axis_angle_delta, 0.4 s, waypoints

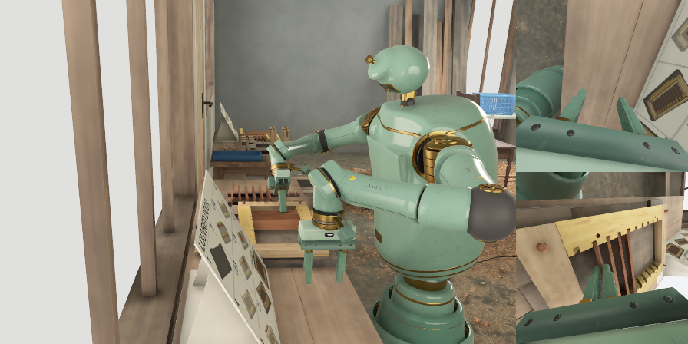R 426 -158 42, -1 64 -77, -1 77 64, 5. L 399 362 84, 0 0 -100, 100 1 0, 56. Base. Camera 598 1220 553, -6 -96 -27, -100 6 2

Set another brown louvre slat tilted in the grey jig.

right position: -0.1 -0.1 0.1; rotation: 0.11 -0.99 0.01 0.5; gripper: 2.0
left position: 0.0 0.0 0.0; rotation: -0.34 -0.90 0.27 0.1
base: 0.0 0.0 0.0
